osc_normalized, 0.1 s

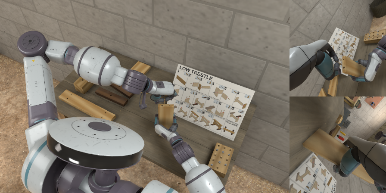R 634 43 126, 95 30 -1, -30 95 -2, 25, tips 22 28 150, 30 81 151, 6 67 152. L 600 44 290, 24 9 -97, -73 67 -12, 0, tips 24 -46 133, 28 -69 135, 9 -56 79. Base. Camera -73 -300 1222, 53 36 -77, 51 -86 -4

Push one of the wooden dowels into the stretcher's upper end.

[0.000, 0.000, 0.000, 0.000, 0.000, 0.000, 0.83, 0.000, 0.000, 0.000, 0.000, 0.000, 0.000, 0.000, 0.000, 0.000, -0.005, 0.008, -0.026, 0.000, 0.000, 0.000, 1.00, 0.000, 0.000, 0.000, 0.000, 0.000, 0.000, 0.000, 0.000, 0.000, 0.000, 0.000, 0.000]
